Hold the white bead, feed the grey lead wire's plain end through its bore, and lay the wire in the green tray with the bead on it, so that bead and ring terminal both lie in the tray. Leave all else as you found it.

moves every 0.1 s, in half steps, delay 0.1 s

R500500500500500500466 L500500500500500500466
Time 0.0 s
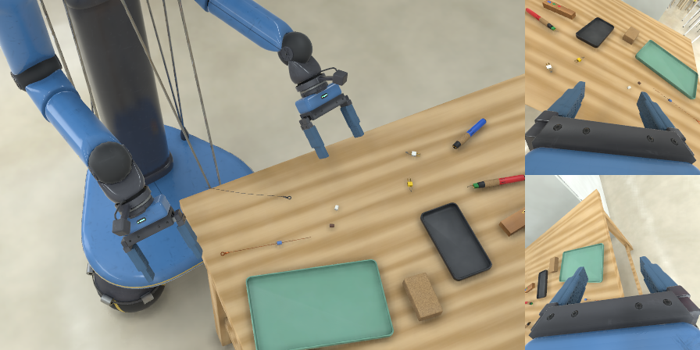C560 R460831394547569444412536471094e386804490 L544850473545558432422488438094e456799562

R505504510504508500500 L500500498506508494500
R512512527512522497500 L499500492513520485500
R523520547522538495500 L499502488522532474500
R530528560528552492500 L499504484532544466500
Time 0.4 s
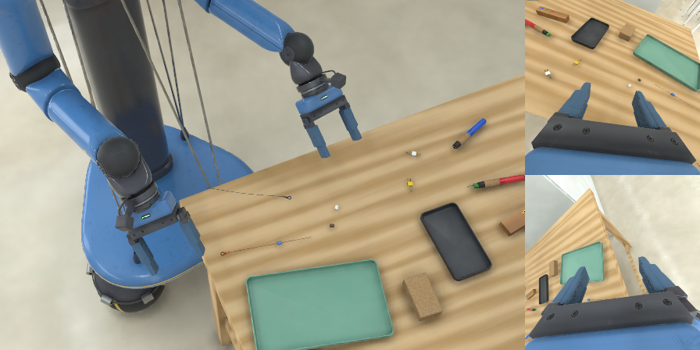C560 R461833398541572443409539484083e386804490 L544850472542559431416498446068e457799561

R535532570532562492500 L499506482536552462500
R537536578534566492500 L499504480535556460500
R537536580536566492500 L499504480535560460500
R538536582538568491500 L499504480533560460500
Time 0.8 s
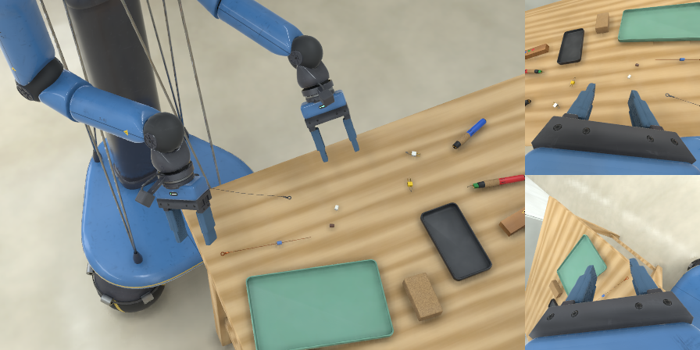C560 R469840414520583447417542535060e389805486 L544851468534566433407535488060e462801558

R540536586538568491500 L499506482531562458500
R540536586536566492500 L497506482529562458500
R542536587537568489500 L497504482529564460500
R542534587537568489500 L499504482529564460500
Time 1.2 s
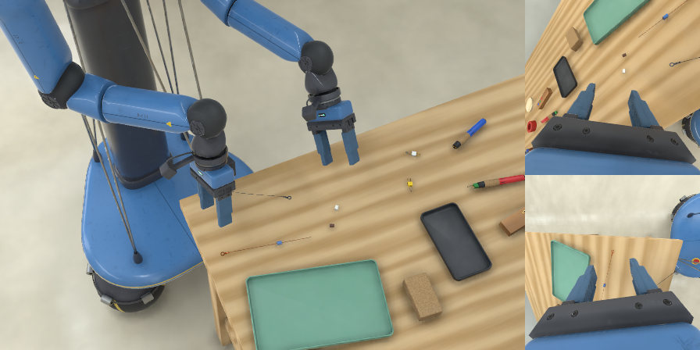C560 R479849434501595468456529585060e404803480 L543853463523573436435560546060e469803553

R542532585538566491500 L499504480526566462500
R544532583538564491500 L499504480524568462500
R539528574532556492500 L499504482524568462500
R530520556524542492500 L499504482522568462500
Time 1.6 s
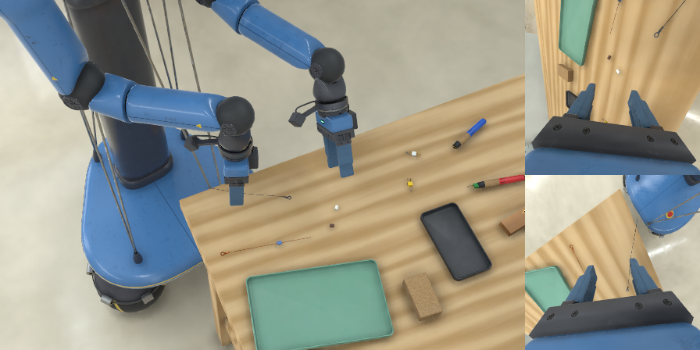C560 R487855450498600490498510600060e411802479 L543853459515579440479562576060e474804549

R518512535516526495500 L499502482520568465500
L497502482520570467500
R502500502504502498500 L497504482518572467500
L499504482516572469500
